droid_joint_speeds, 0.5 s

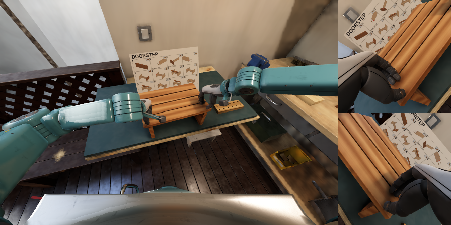R joints 107 50 -120 112 64 -38 44, 489 -178 170, 0 0 -100, 85 53 0, 22, tips 15 28 124, 21 65 125, 4 65 125. L joints 63 32 -73 130 31 -105 83, 405 92 170, 1 0 -100, -100 -4 -1, 22, tips 15 -29 124, 21 -65 125, 4 -65 125. Torso joints 405. Base. Head 0 52. Camera 113 0 580, 62 0 -78, 0 -100 0

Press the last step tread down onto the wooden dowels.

[-0.08, -0.04, -0.04, -0.07, -0.09, 0.08, 0.05, 0.77, 0.000, 0.002, 0.000, 0.000, 0.000, 0.000, 0.000, 0.002, 0.000, -0.06, 0.01, -0.05, -0.07, -0.09, 0.10, -0.01, 0.77, 0.000, 0.000, 0.000, 0.000, 0.000, 0.000, 0.000, 0.000, 0.000, 0.000, 0.000, 0.000, 0.000, 0.00, 0.00]
